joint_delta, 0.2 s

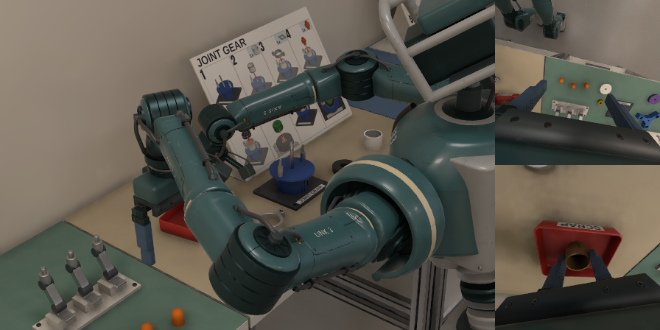R joints 91 -3 -103 59 -90 67 -148, 563 85 35, 22 13 -97, -52 85 0, 43. L joints 23 110 1 120 119 -102 29, 291 395 252, 0 0 -100, 0 100 0, 110. Torso joints 361. Base. Camera -476 1090 964, 58 -65 -50, -76 -65 -4

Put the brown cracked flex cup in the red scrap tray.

R499500499500500499500514 L499500501500500500500500 B500500500
